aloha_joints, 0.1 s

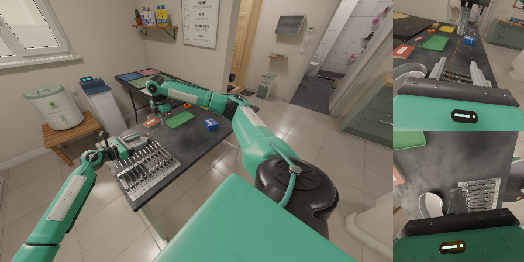R joints 77 49 -68 86 80 -101 122, 661 -349 182, 1 0 -100, -100 -5 -1, 0. L joints 50 5 -53 74 -79 43 -59, 650 -204 151, 7 -98 -17, -100 -7 0, 55. Torso joints 614. Camera 116 -62 614, 54 -54 -65, -71 -71 0
[0.867, 0.087, -0.924, 1.288, -1.378, 0.746, -1.034, 0.50, 1.349, 0.847, -1.181, 1.498, 1.394, -1.768, 2.126, 0.00, 0.614]

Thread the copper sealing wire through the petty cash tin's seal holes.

[0.837, 0.070, -0.897, 1.256, -1.338, 0.760, -1.120, 0.45, 1.349, 0.847, -1.181, 1.498, 1.394, -1.768, 2.126, 0.00, 0.614]
